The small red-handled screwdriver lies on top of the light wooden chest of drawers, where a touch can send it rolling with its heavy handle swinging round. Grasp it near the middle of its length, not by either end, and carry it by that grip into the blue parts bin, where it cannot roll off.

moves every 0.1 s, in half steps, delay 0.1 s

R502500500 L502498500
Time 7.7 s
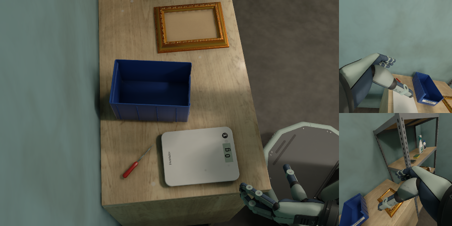C566 R596661445420542457452497588081t513490603i518589604m503590605r489590602e705643475 L552675295459539582591507542081t513510603i518411604m503411605r489410602e631708261

Lm500501500
Li498500500m500516499r500509501
Li496500500m500537488r500536496
Li496500500m501547468r502554473
Li497500500m502535463r502544457
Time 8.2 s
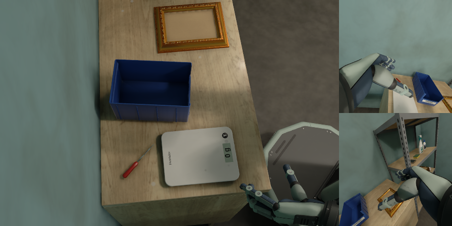C566 R596661445420542457452497588081t513490603i518589604m503590605r489590602e705643475 L552675295459539582591507542064t513510603i514411604m504455584r490457588e631708261

Lr502520462
hold
Lm500501494r500501494
Lm500500496r500499496
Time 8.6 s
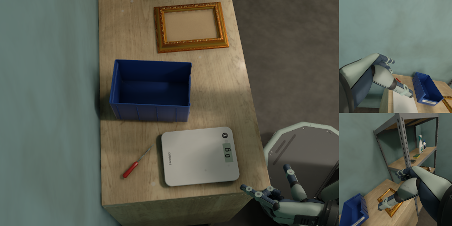C566 R596661445420542457452497588081t513490603i518589604m503590605r489590602e705643475 L552675295459539582591507542060t513511603i513411604m505464566r491467559e631708261

L495506505494502501500t500497501i500503501m500500497r500499497e504498500
L485518510488506501500t500493501i500507501e510490497
L471528513480510502500t500490501i500509501e504488496
L462536517474512503500t500489500i500510500
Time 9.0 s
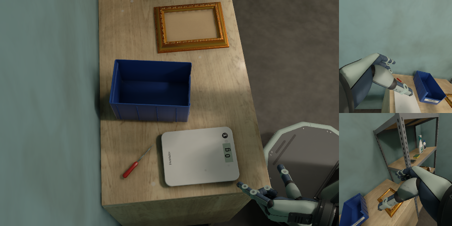C566 R596661445420542457452497588081t513490603i518589604m503590605r489590602e705644475 L547679297463548580593512536048t513502605i513420605m505464563r491466556e632706261

L456542519468514504500t500489500i500510500
L452546522466514504500t500489500i500510500
L450548524466516504500t500489500i500511500
L452548524466516504500t500495500i500506500
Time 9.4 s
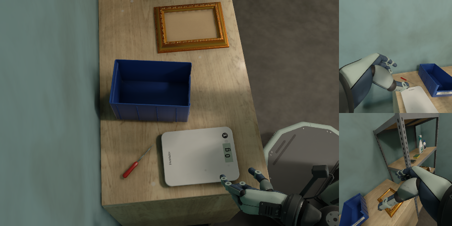C566 R596661445420542457452497588081t513490603i518589604m503590605r489590602e705643475 L538689301469564571595521522030t513490605i513431605m505464563r491466556e626703260

L452546524466516504500t500497500i500505500
L452546524464514504500t500498500i500503500
L452546524464514504500t500497500
L452546524466516504500t500499500
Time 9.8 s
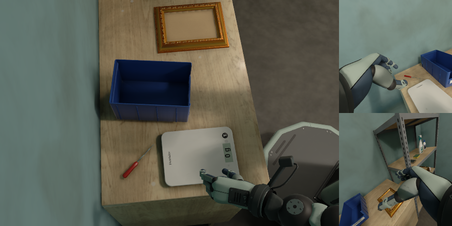C566 R596661445420542457452497588081t513490603i518589604m503590605r489590602e705643475 L527700306475579555596527505024t513487605i513436605m505464563r491466556e617698259

L452548524466516504500t501489498i501512498m500500498r500500498
L454548523466514504500t500499500i500501500m500500499r500500499e445488511
L455548525466514504500t500492499i500506499
L455546525464516504500t499503501i499494501m500500501r500500501
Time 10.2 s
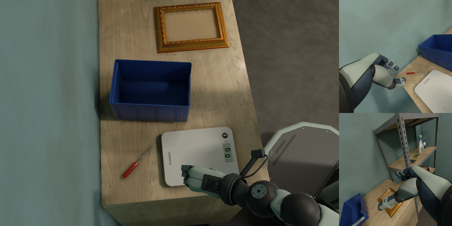C566 R596661445420542457452497588081t513490603i518589604m503590605r489590602e705643475 L515713311478592533595528484015t513480604i513442605m505464562r491466555e605695261

L454546523464516504500
L455548525466516504500
L455548525466516504500t500502500
L455548525466516504500
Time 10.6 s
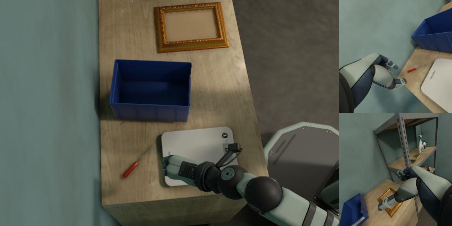C566 R596661445420542457452497588081t513490603i518589604m503590605r489590602e705643475 L505722315479597514591525467021t512484605i513437605m505464562r491466556e594689264

L455548525466516504500
L455548525466514504500
L455548525464514504500
L457548525466516504500
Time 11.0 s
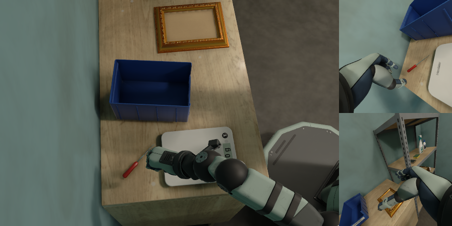C566 R596661445420542457452497588081t513490603i518589604m503590605r489590602e705643475 L494733319477597491586516452021t513484605i513437605m505464562r491466556e581684272

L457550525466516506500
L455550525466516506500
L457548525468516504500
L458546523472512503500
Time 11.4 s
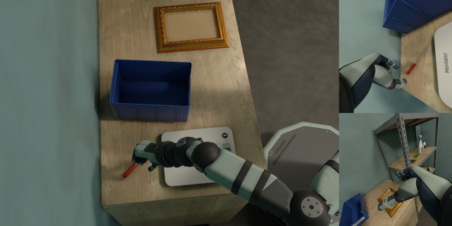C566 R596661445420542457452497588081t513490603i518589604m503590605r489590602e705643475 L483744324472591470579504439021t513484605i513437605m505464562r491466556e569682283

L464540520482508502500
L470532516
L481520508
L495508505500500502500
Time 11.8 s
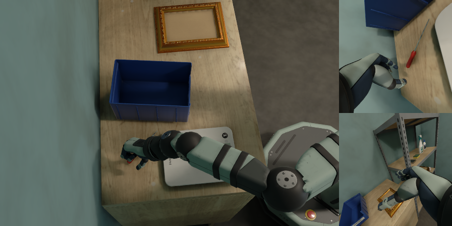C566 R596661445420542457452497588081t513490603i518589604m503590605r489590602e705643475 L476752327470588464577499436021t513484605i513437605m505464562r491466556e562683292

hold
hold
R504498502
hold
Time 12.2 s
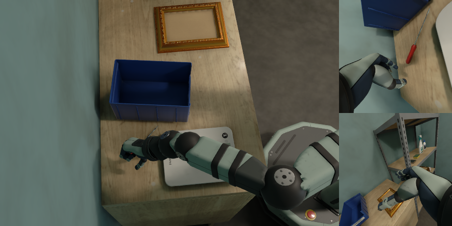C566 R596661445420542457452497588081t513490603i518589604m503590605r489590602e705643475 L476752327470588464577500436021t513484605i513437605m505464562r491466556e562683292

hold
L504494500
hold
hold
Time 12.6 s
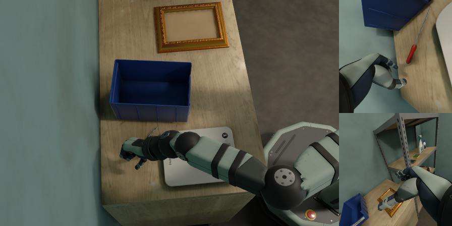C566 R596661445420542457452497588081t513490603i518589604m503590605r489590602e705643475 L476752327470588464577500436021t513484605i513437605m505464562r491466556e562683292

hold
L508496519
L515494539502498500500
L521492556502498498500
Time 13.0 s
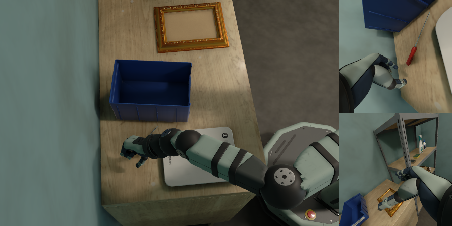C566 R596661445420542457452497588081t513490603i518589604m503590605r489590602e705643475 L477751331470589464577500436021t513484605i513437605m505464562r491466556e562682293

L521492560
L518494552
L514496537502498500500
L510496519
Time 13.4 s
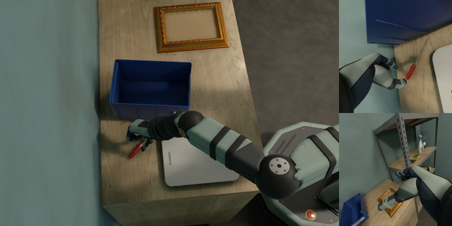C566 R596661445420542457452497588081t513490603i518589604m503590605r489590602e705643475 L481751343472589465578500437021t513484605i513437605m505464562r491466556e559681298

hold
hold
hold
L502520504t500498500i500502500
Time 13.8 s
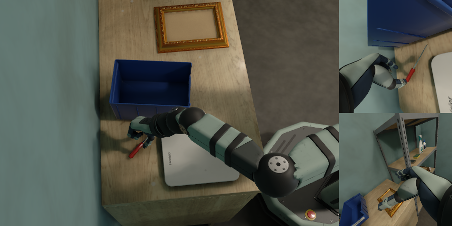C566 R596661445420542457452497588081t513490603i518589604m503590605r489590602e705643475 L481750343472589465578500437021t513484605i513437605m505464562r491466556e559681298

L503542506t500496499i500504499e493520513
L502546504t501482496i502517496m500500498r500500498
L502538502t500498500i500502500m500499500r500501500
L502526500t501490498i501510498m500500499r500500499
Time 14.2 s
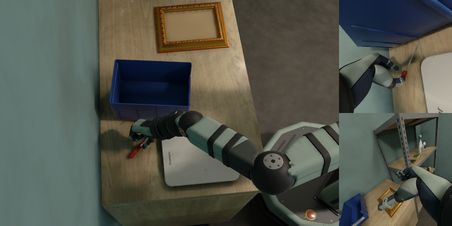C566 R596661445420542457452497588081t513490603i518589604m503590605r489590602e705643475 L481760344472589465578500438008t513475603i514445604m505463561r491466555e558685301

L504518500t500507502i499493502m500500501r500500501
L504508502
Lt500509502i499492502
Lt500508501i499492501
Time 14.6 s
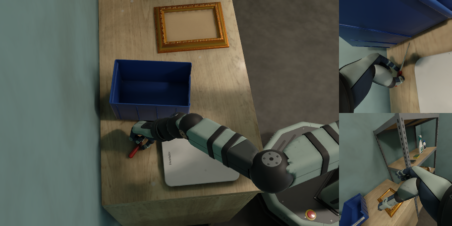C566 R596661445420542457452497588081t513490603i518589604m503590605r489590602e705643475 L481761344471589465578501438011t512478604i513445605m505464562r491466555e558686301

L502508498i500492501
L502506498t501505500
L502502496i500492501
L502498498t502499500i500497501
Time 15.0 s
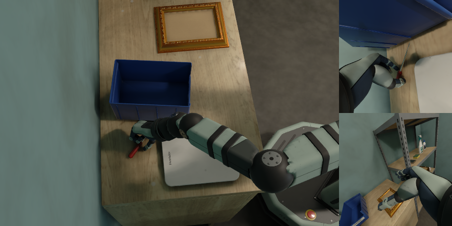C566 R596661445420542457452497588081t513490603i518589604m503590605r489590602e705644475 L481761344471589465578501438018t512483604i513441605m505464562r491466555e558686301

L502496498t501495500i500503500
hold
Lt500495500i500505500
Lt500496500i500504500
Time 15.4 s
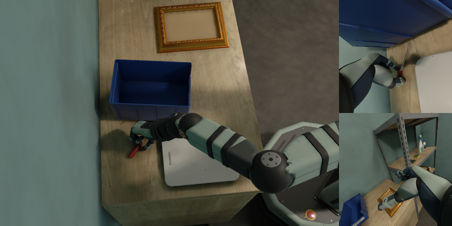C566 R596661445420542457452497588081t513490603i518589604m503590605r489590602e705643475 L481761344472589465578500437012t513479604i513443605m505464562r491466555e558685301

Lt500496500i500504500
Lt499496500i500505500
Li500505500
Lt500496500i501505500
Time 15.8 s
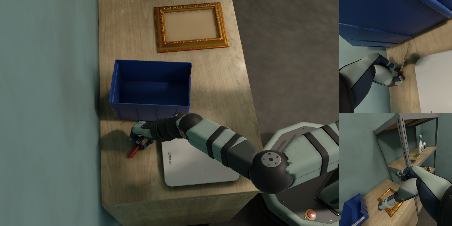C566 R596661445420542457452497588081t513490603i518589604m503590605r489590602e705643475 L481761344472589465578500437005t512474604i513448606m505464562r491466555e558685301

Lt500496500i501506500
Lt500499500i500502500
Lt501496499i501505498r500500499
Lt501492497i501509496m500500498r500500497
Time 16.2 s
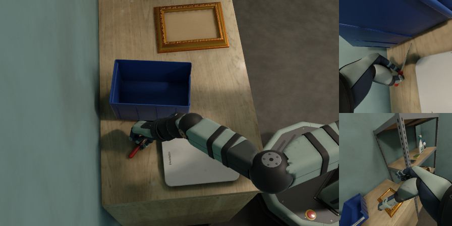C566 R596661445420542457452497588081t513490603i518589604m503590605r489590602e705643475 L481761344472589465578500437003t512473605i513451605m505464562r491466555e558685301

Lt501490496i501510496m500500497
Lt501493498i501506498
Lm500500497r500500498
Lr500500498
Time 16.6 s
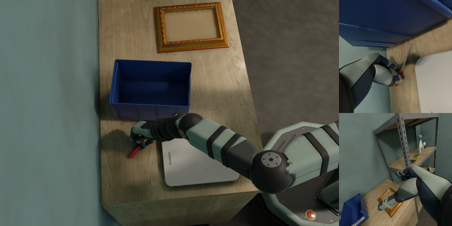C566 R596661445420542457452497588081t513490603i518589604m503590605r489590602e705643475 L481761344472589465578500437003t513473604i513452605m505463559r491466552e558685301

Li501505498m500500497r500500498
hold
L502496500m500500497r500499498
L502484498
L501466494498502500500
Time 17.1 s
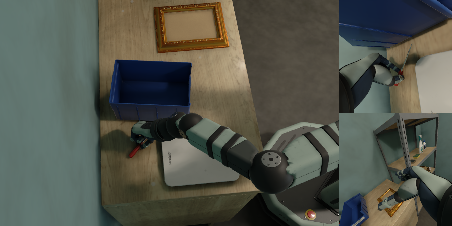C566 R596661445420542457452497588081t513490603i518589604m503590605r489590602e705643475 L481760343472589465578500437003t513472604i514451605m505463555r491465549e558685301

L503440488496506498500
L502416486494510497500
L503402490493514495500
L504396498491516493500
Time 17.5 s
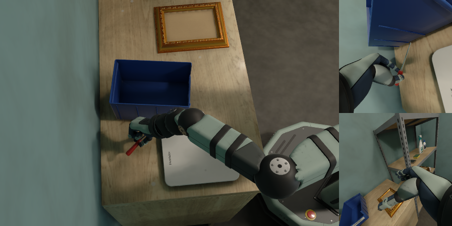C566 R596661445420542457452497588081t513490603i518589604m503590605r489590602e705643475 L481744341471588464573496432002t513472604i514451605m505463555r491465549e560679297

L504396516489518493500e494472517
L504402536489520493500t501492498i501507498m500499499r500499499e486470536
L507426564489520493500t501491497i501508497e481464557
L508448588489520493500i501509497m500499499r500499498
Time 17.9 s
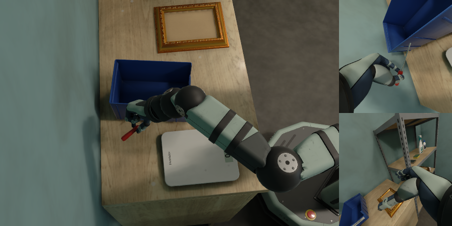C566 R596661445420542457452497588081t513490603i518589604m503590605r489590602e705643475 L481723350469587461560486421002t513472604i513451605m505462554r491464548e558672303

L510474600489520493500m500500499
L508492604491518495500
L509506596491516495500
L508512584494514497500
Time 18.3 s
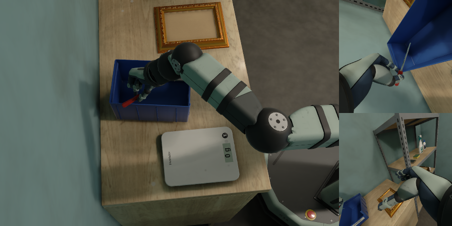C566 R596661445420542457452497588081t513490603i518589604m503590605r489590602e705643475 L482721369468585459550479416002t513472604i513451605m505462553r491464547e554667322

L507512564496510498500
L507508543496506498500
L505502524
L503500508500502500500
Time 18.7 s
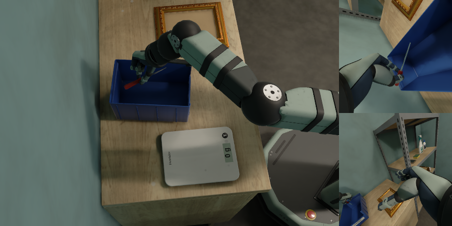C566 R596661445420542457452497588081t513490603i518589604m503590605r489590602e705643475 L483723380467584458545475414002t513472604i513451605m505462553r491464547e553667333

hold
hold
hold
hold
L502524496
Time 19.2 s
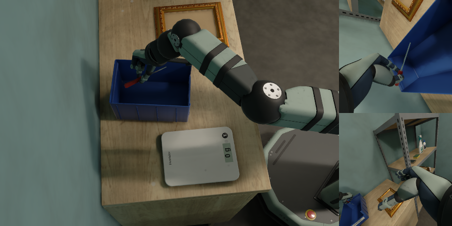C566 R596661445420542457452497588081t513490603i518589604m503590605r489590602e705643475 L482723380467585458545475414002t513472604i513451605m505462553r491464547e553667333

L501554492502498500500
L501578492e493546493
L502590496
L502594496
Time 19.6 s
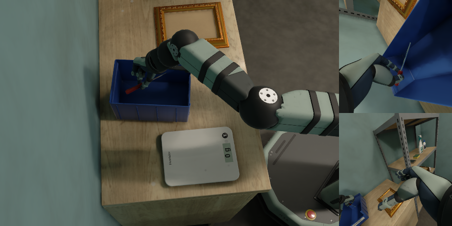C566 R596661445420542457452497588081t513490603i518589604m503590605r489590602e705643475 L482737379467585459545476414002t513472604i513451605m505462553r491464547e552675331

L504588498
L504572500
L504556500
L504540500
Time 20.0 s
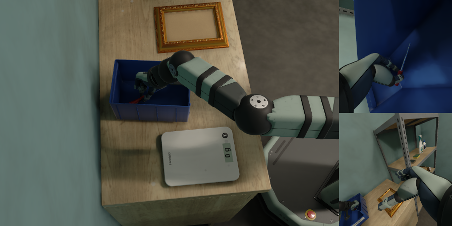C566 R596661445420542457452497588081t513490603i518589604m503590605r489590602e705643475 L482756379467585459545476414002t513472604i513451605m505462553r491464547e552683332

L502526500
L502514500
hold
hold
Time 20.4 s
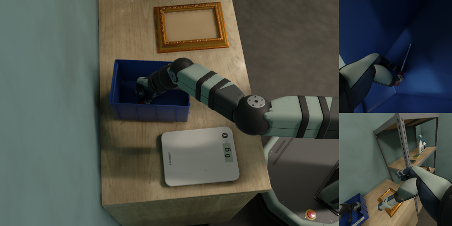C566 R596661445420542457452497588081t513490603i518589604m503590605r489590602e705643475 L482759379467585459545476414003t513473604i513452605m505462553r491464547e552685333

hold
Lt500492498i501505499
Lt500497499i500502499
Lt501500500i500499500
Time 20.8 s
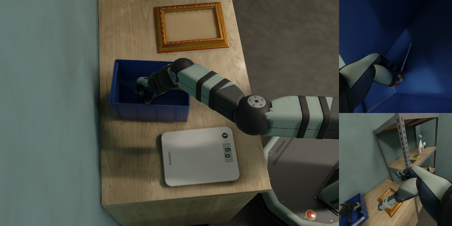C566 R596661445420542457452497588081t513490603i518589604m503590605r489590602e705643475 L482759379467585459545477414003t513473604i514453605m505462553r491464547e552685333

Lt500501500
Li500498500
hold
Lt500502500i499495501
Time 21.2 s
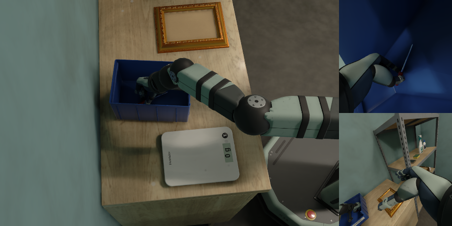C566 R596661445420542457452497588081t513490603i518589604m503590605r489590602e705643475 L482759379467585459545477414006t513476605i514452604m505462553r491464547e552685333

Lt500506499i499489501m500500502r500501502
Lt500507499i499486501m500502504r500501504
Lt500504500i499485502m500501506r500501504
Lt500500501i499485502m500500503r500501505
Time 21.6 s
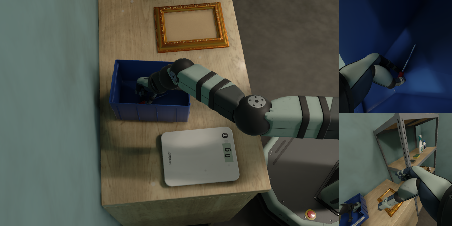C566 R596661445420542457452497588081t513490603i518589604m503590605r489590602e705643475 L482759379467585459545476414013t513481604i513447604m506464557r491465550e552685333

Li499486502m500500502r500501504
L502502498t500499500i499486502m500500502r500501504
L502486498i499486502
L502468500m500500502
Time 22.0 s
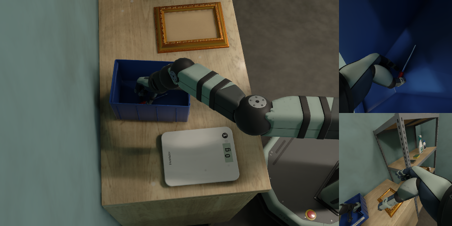C566 R596661445420542457452497588081t513490603i518589604m503590605r489590602e705643475 L482758379467585459545476414016t513480605i512440605m506464559r491466555e552684333

L502444500i500499500m500500503e498480496
L504424498i501508500
L506412497i501509499
L506404499t500506500i500501499
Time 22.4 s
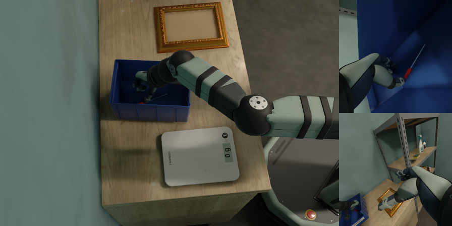C566 R596661445420542457452497588081t513490603i518589604m503590605r489590602e705643475 L482743379467585459545476414017t513480604i513438606m506464562r491466555e552677330

L508404501t500509500i500494499
L510404499t500512500i500489500
L518404496t500512500i500489500
L531412490t500512500i500489500e507466487
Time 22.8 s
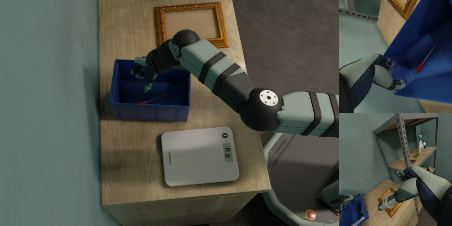C566 R596661445420542457452497588081t513490603i518589604m503590605r489590602e705643475 L484725379467585459545476414030t512490604i513430605m506464563r491466555e553667329

L544434483t500512500i500489500
L552458480t500512500i500489500
L548478482t500511499i500490499
L537490488i500494499e507486477
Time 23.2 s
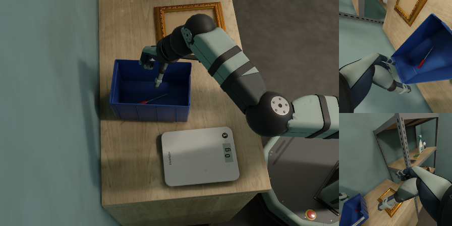C566 R596661445420542457452497588081t513490603i518589604m503590605r489590602e705643475 L493713376467585459545476414053t512506605i512415605m506464563r491466555e555663321

L521496493
hold
hold
hold
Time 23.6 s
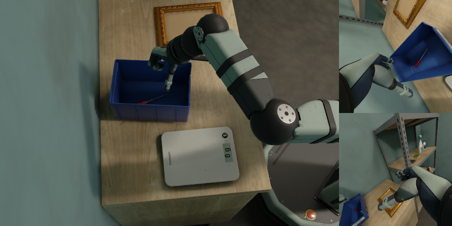C566 R596661445420542457452497588081t513490603i518589604m503590605r489590602e705643475 L497712374467585459545476414060t512510603i512412604m506464563r491466555e556662319

hold
hold
L504500498
hold
hold
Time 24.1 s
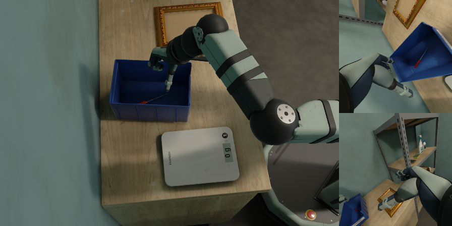C566 R596661445420542457452497588081t513490603i518589604m503590605r489590602e705643475 L497713374467585459545476414060t512510603i512412604m506464563r491466555e556662319

hold
hold
hold
hold
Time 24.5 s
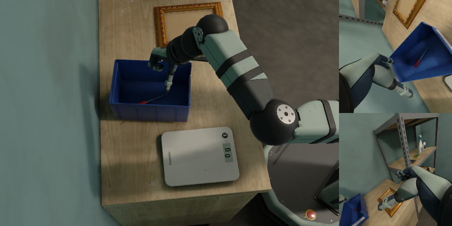C566 R596661445420542457452497588081t513490603i518589604m503590605r489590602e705643475 L497713374467585459545476414060t512510603i512412604m506464563r491466555e556662319

hold
hold
hold
